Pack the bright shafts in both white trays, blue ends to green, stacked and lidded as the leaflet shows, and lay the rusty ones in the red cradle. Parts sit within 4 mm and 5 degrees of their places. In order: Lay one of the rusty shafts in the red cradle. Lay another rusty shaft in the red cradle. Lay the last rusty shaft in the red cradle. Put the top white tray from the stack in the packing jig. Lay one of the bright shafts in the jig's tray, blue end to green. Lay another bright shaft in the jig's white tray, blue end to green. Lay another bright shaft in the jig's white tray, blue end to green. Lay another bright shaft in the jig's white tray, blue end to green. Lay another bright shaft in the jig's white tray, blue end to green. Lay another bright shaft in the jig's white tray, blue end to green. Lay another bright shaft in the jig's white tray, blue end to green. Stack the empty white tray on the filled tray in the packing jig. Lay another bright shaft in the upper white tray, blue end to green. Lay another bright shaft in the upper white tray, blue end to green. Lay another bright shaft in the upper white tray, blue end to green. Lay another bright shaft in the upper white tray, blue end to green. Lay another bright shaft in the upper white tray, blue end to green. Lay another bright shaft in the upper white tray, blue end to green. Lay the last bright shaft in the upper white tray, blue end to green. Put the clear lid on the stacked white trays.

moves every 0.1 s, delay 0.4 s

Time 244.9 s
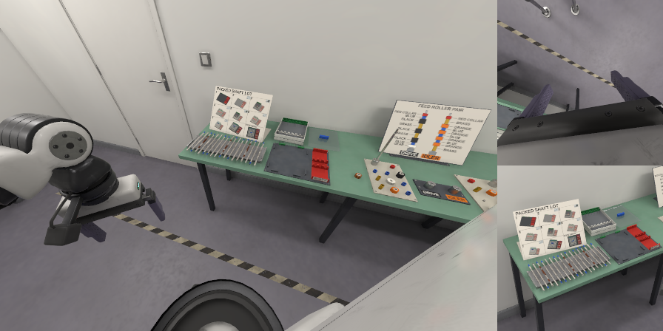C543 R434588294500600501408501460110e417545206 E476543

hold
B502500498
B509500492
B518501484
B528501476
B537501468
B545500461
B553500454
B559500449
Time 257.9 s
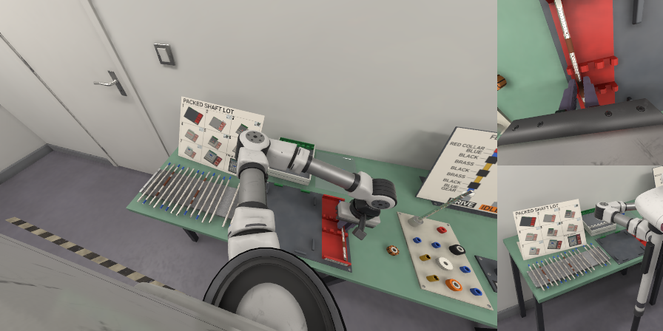C549 R586649307501600500404501527017e501579336 E516549

R447490515499471500500
R446492515499469500500
R446494514499466500500
R446495514500464501500
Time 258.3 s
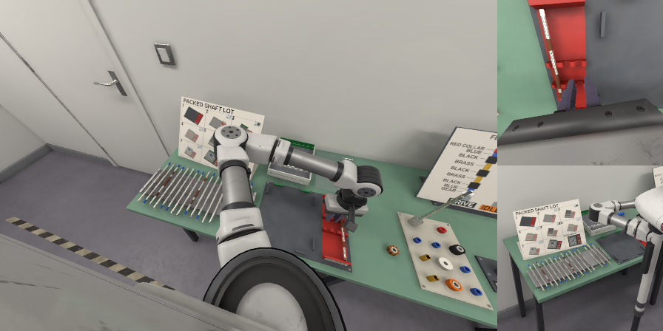C549 R569642312501600501400501502017e481575333 E516549

R447496515500463501500e448498466
R448496515500463500500e451500462
R449497514500462500500
R449498514500462500500
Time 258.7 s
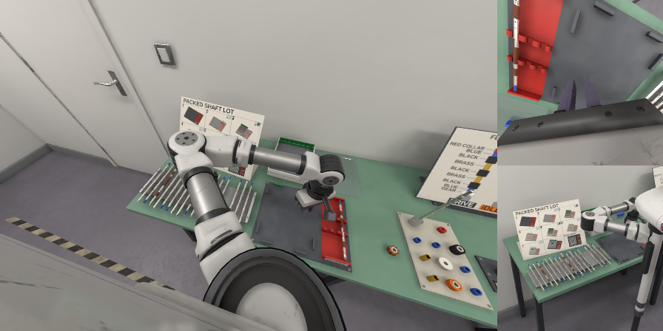C549 R547639318501600500410501456017e456572322 E516549

R450498514499461500500
R451499514499461500500
R451499514500462501500
R451499513500462501500
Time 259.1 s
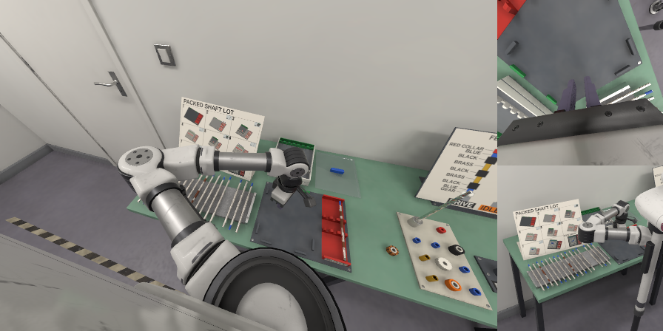C549 R525638324501600501446501416017e436572305 E516549

R450500514500462500500e479502460
R450501514500462500500e483504463
R448501515499462500500
R447501515499462501500
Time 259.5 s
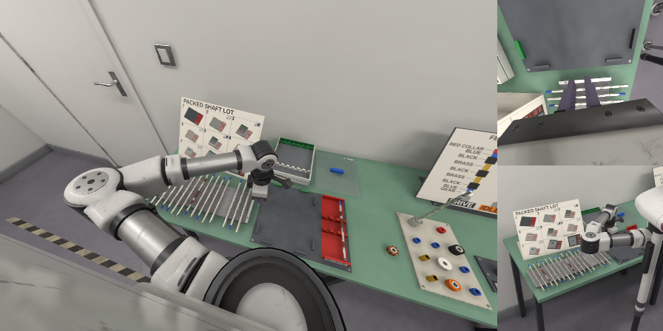C549 R505638330501600501499501400017e424571288 E516549

R446502515500464501500
R447503515500466501500
R446504515500468500500
R447506515500470500500
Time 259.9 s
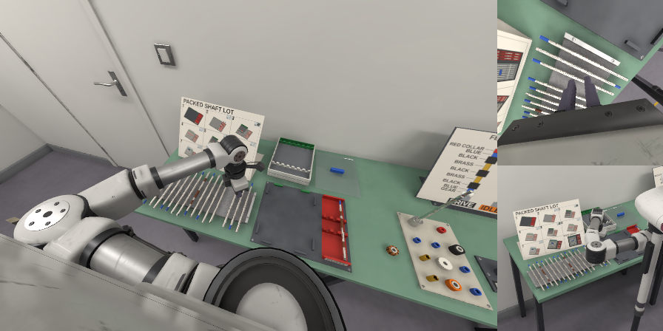C549 R483638336501600500551499414017e418571273 E516549

R449508515500473500500
R452509514500477501500e498509492
R463511511500483501500e499509496
R475513507501489501500
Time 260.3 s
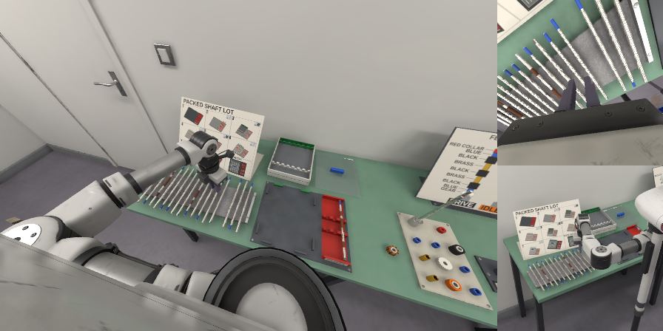C549 R461639343501600500584499446017e415572264 E516549

R488509503
hold
R500500500500500500500
hold
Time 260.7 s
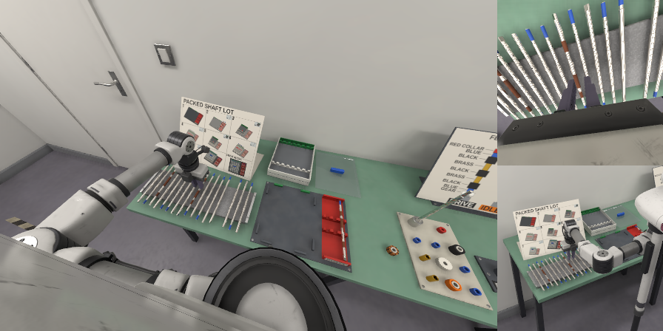C549 R445644347501600500595499470017e415574262 E516549

R501501501
R501507500
R501514500
R500519500
R500519500
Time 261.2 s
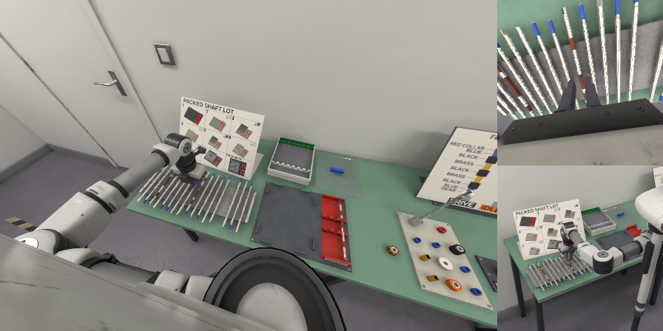C549 R444644347501600500596499472017e415575262 E516549

R500515500
R500509500
R500504500
hold
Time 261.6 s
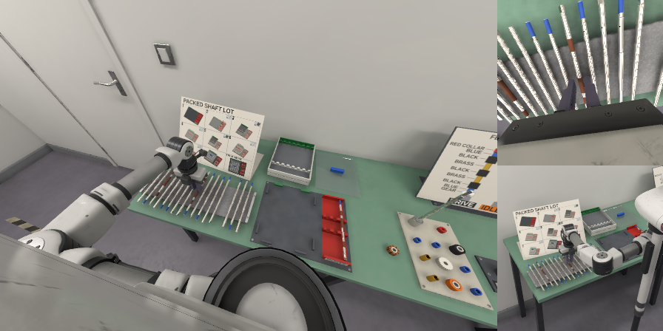C549 R444650347501600500596499471017e415578263 E516549

hold
R500500500500500500483
hold
hold
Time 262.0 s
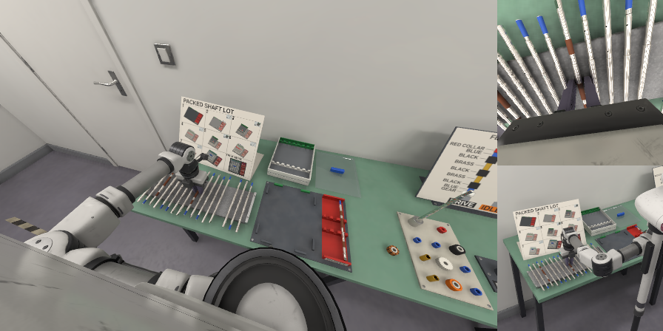C549 R444654347501600500596499471017e415579263 E516549

hold
hold
hold
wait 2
R502489499
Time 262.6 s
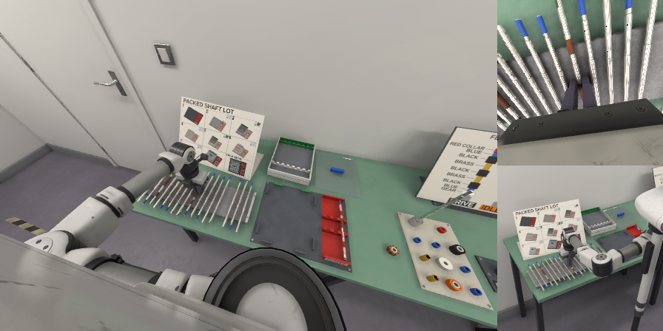C549 R444654347501600500596499471009e415579263 E516549

R507478498500502500500
R523473493500509500500
R540477488500517500500
R551483486500524500500
R555488485500528500500e502496512
R556491484500532500500
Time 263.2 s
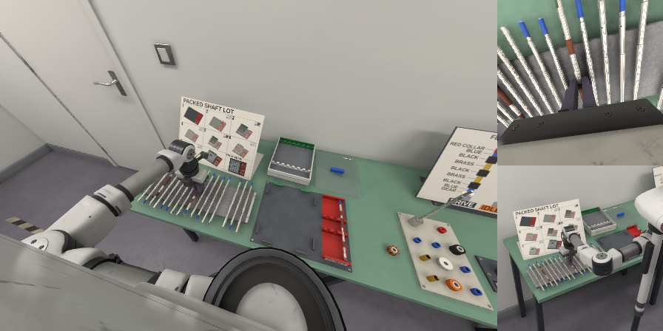C549 R446648347501600500595500469009e415576263 E516549

R556492484500536500500
R556495484499538499500
R555495485499539499500
R553496485500540500500
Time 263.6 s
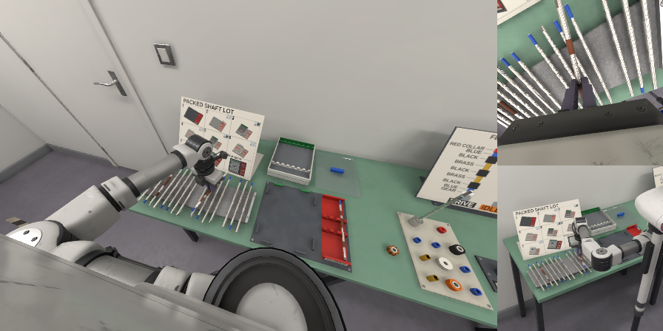C549 R467642341500600501579500438009e416574267 E516549

R552496485500540500500e514501535
R550497486500540500500
R549498487500540499500
R549499487500540499500
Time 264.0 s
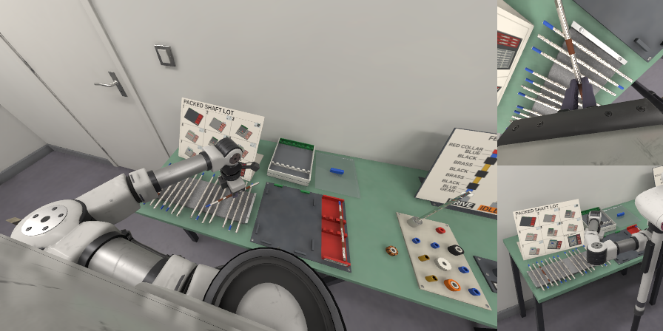C549 R490640334501600500535500406009e420572280 E516549

R549499486500540500500
R549500486500540500500
R550500486500540500500
R551501486500540500500e541504541
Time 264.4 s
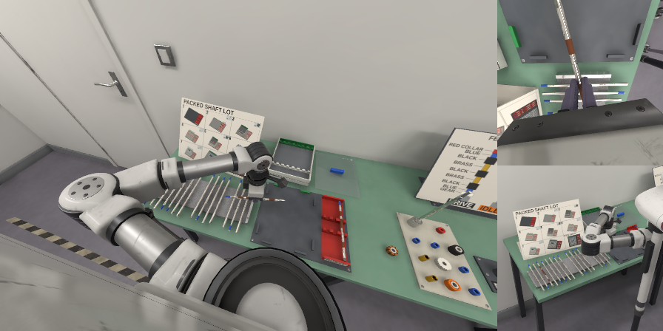C549 R511639328501600500478501402009e429572296 E516549

R552501486500540500500e547505540
R554502485500539499500e550506537
R556502485500538499500e557503535
R556505484500536500500e560506532
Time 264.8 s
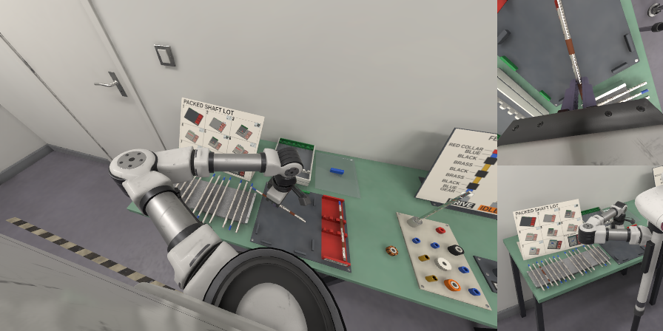C549 R532639323500600500428500430009e445572313 E516549

R556505485500534500500
R555508485500530499500
R551510486501526499500
R539512489501519500500
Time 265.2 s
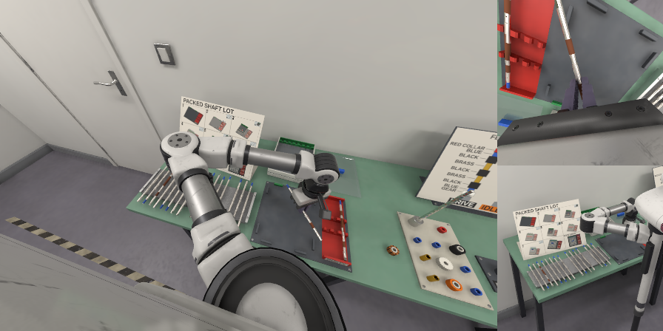C549 R554640316501600500402501479009e468573328 E516549

R526512493500513500500
R513508497
R504503499
hold
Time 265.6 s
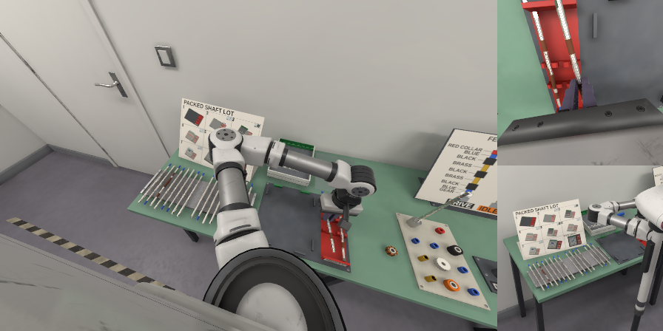C549 R576645310501600501402500521009e491577335 E516549

hold
R500505500
R500511500500501500500
R500514499
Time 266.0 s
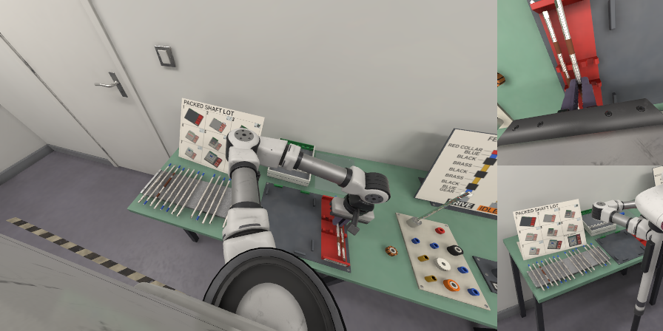C549 R581648309501600500404500528009e495579335 E516549

R500514500
R500511500
R500509500500499500510
R500505500500500500505
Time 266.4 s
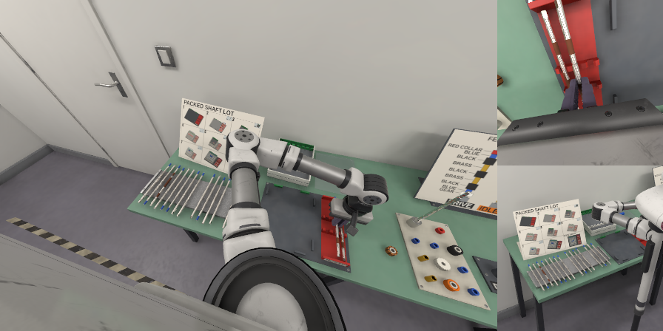C549 R581651309501600500404501529009e495580335 E516549

hold
hold
hold
hold
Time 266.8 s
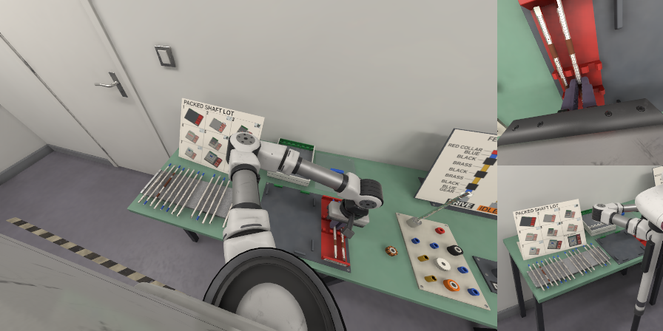C549 R581656309500600500404500528009e495582335 E516549

hold
hold
R498488500500500500503
R493478502500499500500
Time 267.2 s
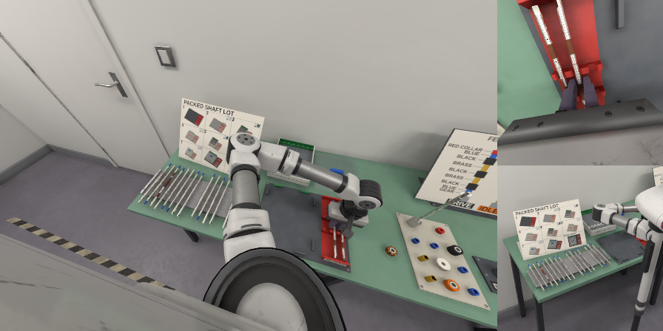C549 R581656309501600500404500529014e495582335 E516549

R478475507500494500500
R461479511500488500500
R449484514500483500500e442491487
R446488514500480500500e438496482
R445491515500477500500e438496475
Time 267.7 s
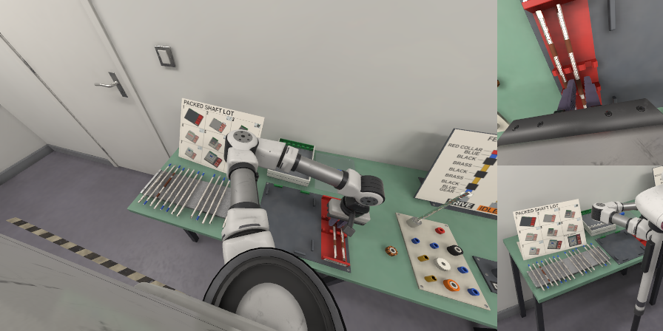C549 R577649310501600500403501526017e490578335 E516549

R445493515499475500500
R444494515499473500500
R445494516500471500500
R445496516500470501500
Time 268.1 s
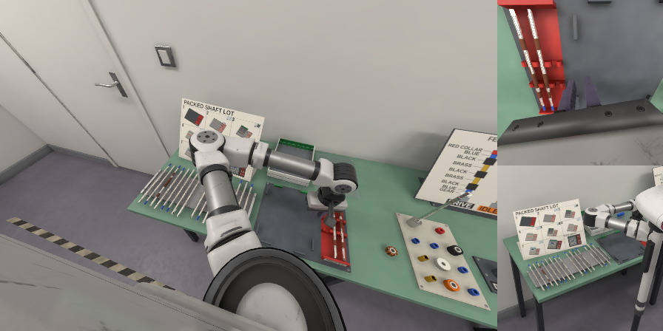C549 R556643316501600501400501498017e466575327 E516549

R445496515499469501500
R444497515499467500500
R444497516500466500500e464499453
R445498516500466501500e469500455
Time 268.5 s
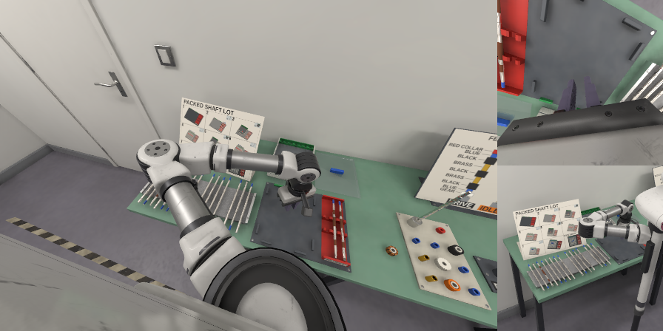C549 R533640323501600501409502459017e442572312 E516549

R445498516500465501500
R444499516500465500500
R444498516500464500500
R445499516500464500500
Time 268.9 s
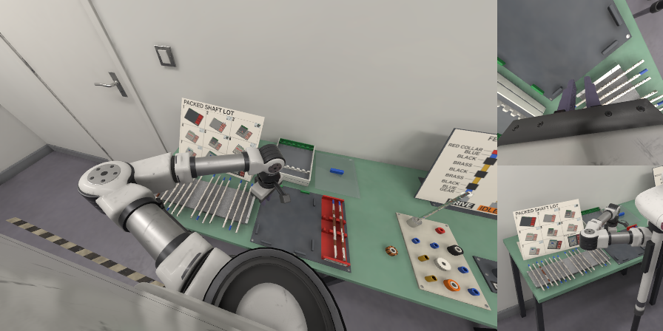C549 R510640329501600500438501422017e427572292 E516549

R445499516500464501500
R444500516500465501500
R444500516500466500500e494503477
R444501516500466500500
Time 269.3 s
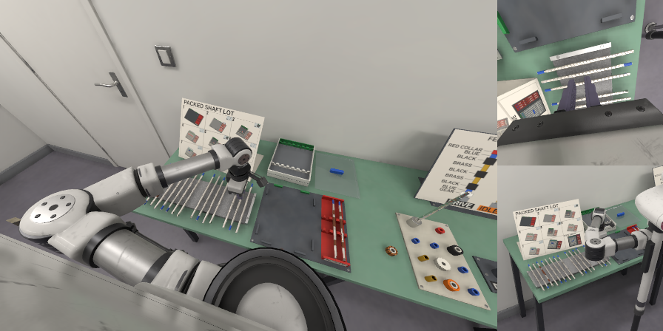C549 R486639336501600500485501401017e419570275 E516549

R444501516500467500500
R444502516500468501500
R445502517500469501500
R445502517500471501500
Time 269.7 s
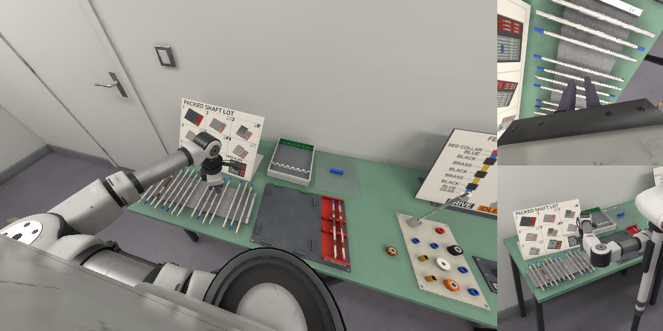C549 R463639342501600500534500406017e416571265 E516549

R444503516500472500500
R444504516500474500500
R445506516500476501500
R447507516500479501500
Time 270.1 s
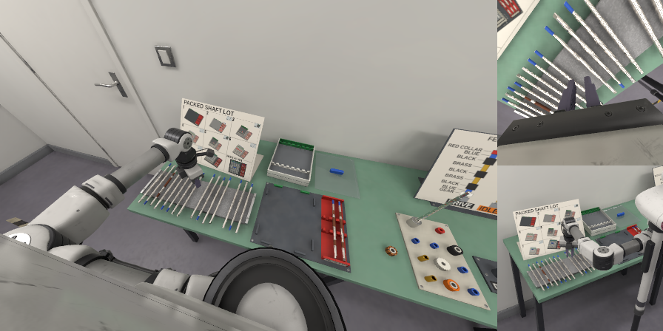C549 R440640349501600500571499430017e415571262 E516549

R450509515500482501500
R461511512501487501500
R474512508501491501500
R487508504
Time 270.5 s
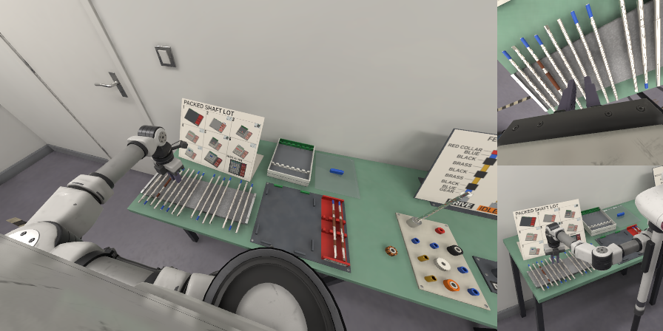C549 R417642355501600500591499459017e416573266 E516549

hold
hold
R501500500500500500500
R501501500
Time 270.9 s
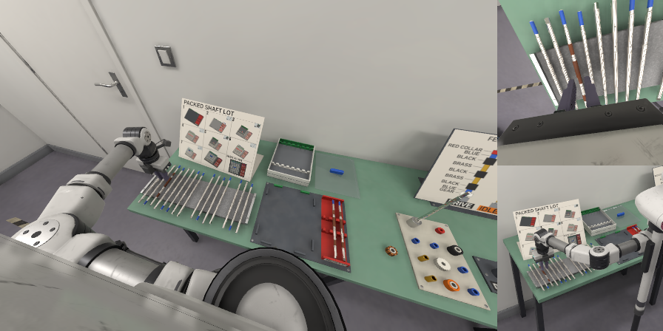C549 R405646359501600500596499473017e417576270 E516549

R501507500
R501514500e500512500
R501519500e501514501
R501520500
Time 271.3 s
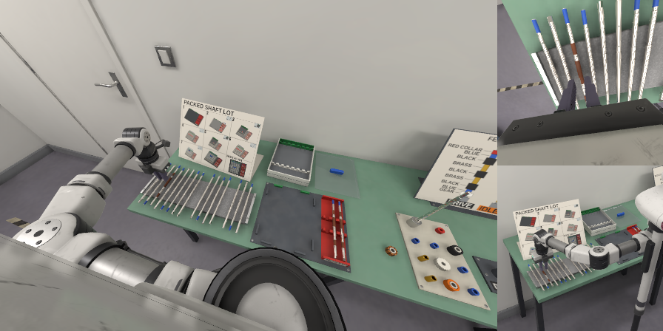C549 R405646359501600500596499473017e417576270 E516549

R500514500
R500512499
R500504501
hold
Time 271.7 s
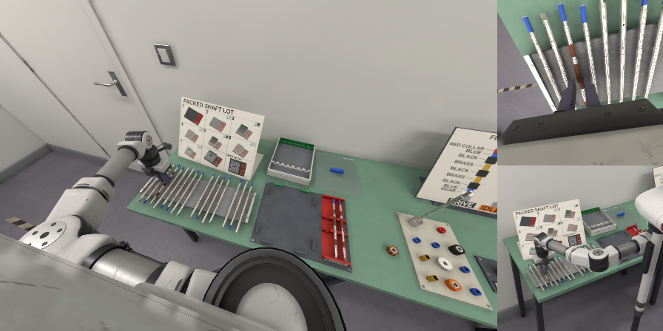C549 R406653359501600500596499473017e417580270 E516549

hold
R500500499500500500483
hold
R500500500
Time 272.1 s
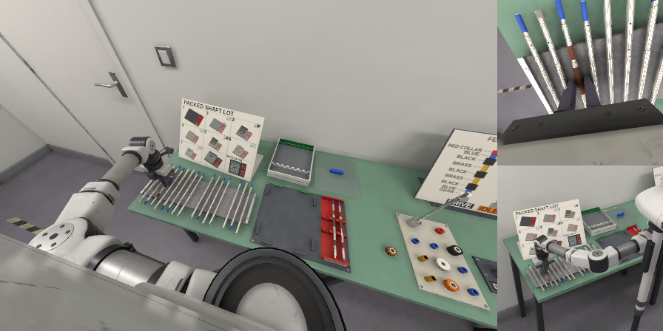C549 R406656359501600500596499473017e417582270 E516549

hold
hold
hold
R502490499
R506479498
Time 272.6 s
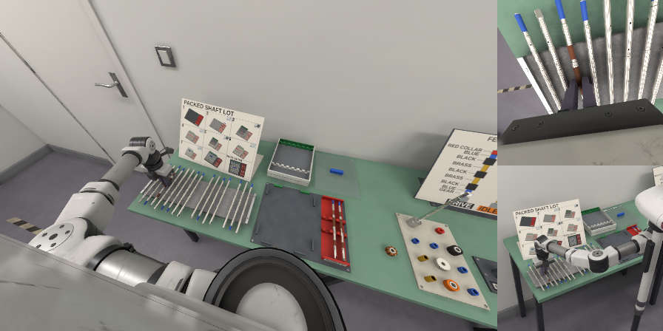C549 R406656359501600500596499473009e417582270 E516549

R521475494
R537479489
R548484486
R552488485
R554491484
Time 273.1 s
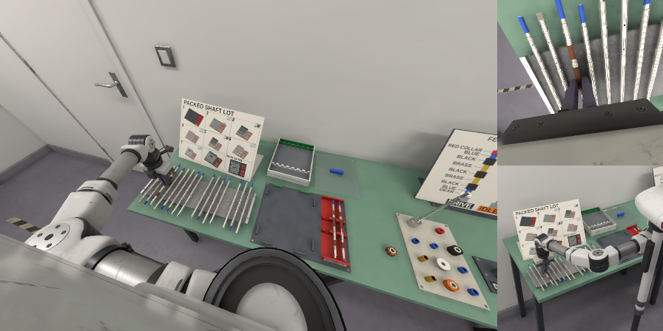C549 R407651358501600501596499473009e416578268 E516549

R554493484
R554494484
R554495485
R555496485e501498505
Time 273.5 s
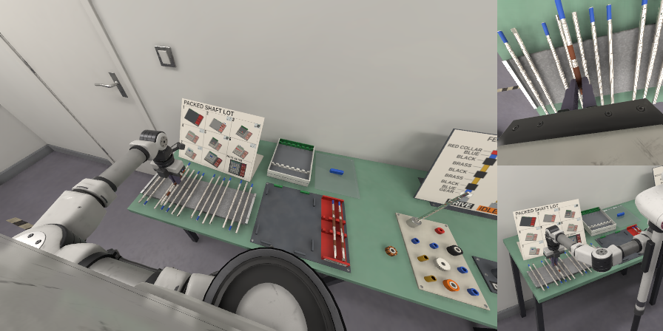C549 R427645353500600501596500473009e415574263 E516549

R555496485e502501509
R554497485
R554497485
R554498484
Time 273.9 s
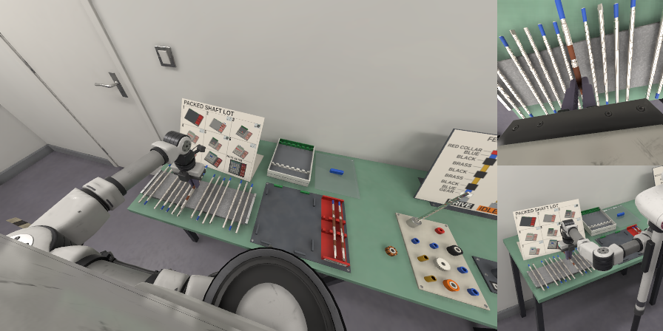C549 R449642346500600501596500473009e415572263 E516549

R554498484
R554498485
R554498485
R553499485e515504536
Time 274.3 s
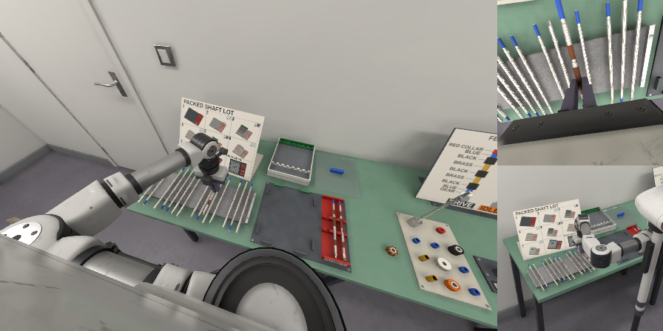C549 R472640340500600501596500473009e417570270 E516549

R553500485e517506538
R554500485
R554501485
R554500485500501500500
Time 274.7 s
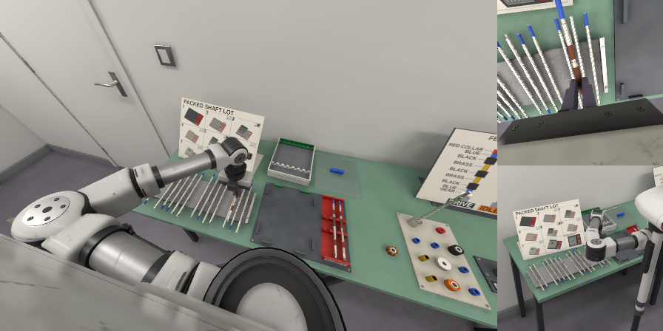C549 R494640334500600500596500473009e422570283 E516549

R553501485
R553501485
R554502485
R554502485e548509540
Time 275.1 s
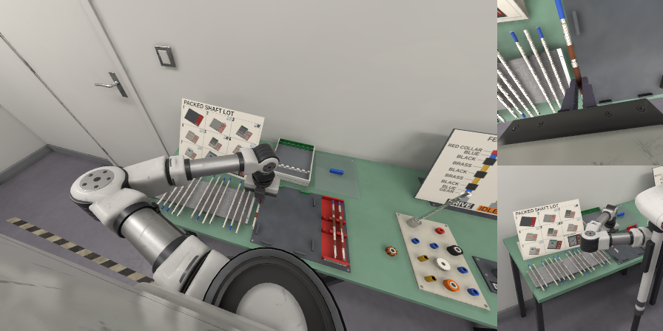C549 R516641327500600500596500473009e433572301 E516549

R554503485
R553504485
R553505485
R551507486501500499500
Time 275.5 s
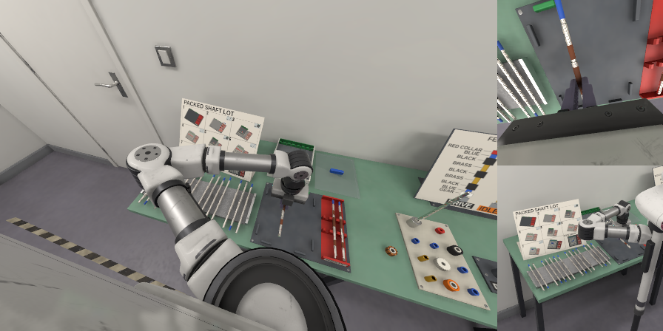C549 R539641321500600500596500472009e451574319 E516549

R548509487
R537511490
R525511493
R512507497
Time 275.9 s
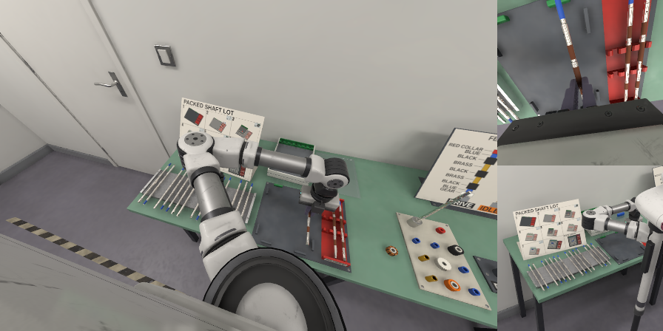C549 R560643315500600500596500472009e474576331 E516549

hold
hold
hold
R500506501
